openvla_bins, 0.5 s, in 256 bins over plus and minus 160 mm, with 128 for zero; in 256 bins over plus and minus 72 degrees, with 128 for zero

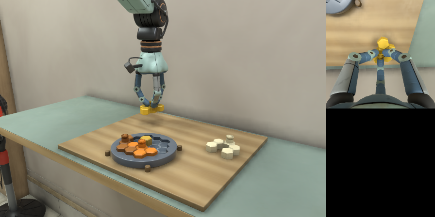R -33 -20 808, 1 95 30, -37 -28 89, 12, tips 0 -14 146, 11 6 146, -12 7 146. Camera 303, -1 -95 -30

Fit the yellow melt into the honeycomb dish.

139 137 67 128 99 119 0 128 128 128 128 128 128 128 128 128
